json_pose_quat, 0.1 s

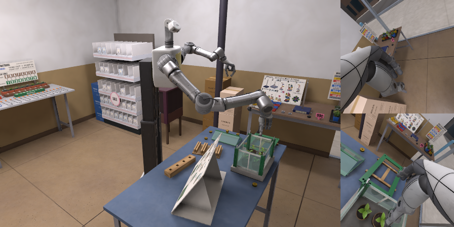R 722 -316 199, -2 -2 -100, 39 92 -3, 104, tips 9 -10 133, 25 112 135, 6 112 135, -11 111 131. L 522 457 385, 0 0 -100, -98 -19 0, 18, tips 16 -34 134, 26 -68 135, 7 -68 135, -11 -44 71. Base. Camera 441 -1721 851, -21 91 -37, 98 21 -2
{"right": {"position": [0.722, -0.316, 0.199], "rotation": [0.008, -0.202, -0.979, 0.013], "gripper": 0.104, "thumb": [0.009, -0.010, 0.133], "index": [0.025, 0.112, 0.135], "middle": [0.006, 0.112, 0.135], "ring": [-0.011, 0.111, 0.131]}, "left": {"position": [0.522, 0.457, 0.385], "rotation": [0.001, 0.773, -0.635, 0.001], "gripper": 0.018, "thumb": [0.016, -0.034, 0.134], "index": [0.026, -0.068, 0.135], "middle": [0.007, -0.068, 0.135], "ring": [-0.011, -0.044, 0.071]}, "base": [0.000, 0.000, 0.000]}

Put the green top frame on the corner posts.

{"right": {"position": [0.721, -0.309, 0.219], "rotation": [0.009, -0.227, -0.974, 0.013], "gripper": 0.092, "thumb": [0.010, -0.002, 0.134], "index": [0.025, 0.104, 0.135], "middle": [0.006, 0.103, 0.135], "ring": [-0.011, 0.101, 0.131]}, "left": {"ring": [-0.011, -0.044, 0.072]}}
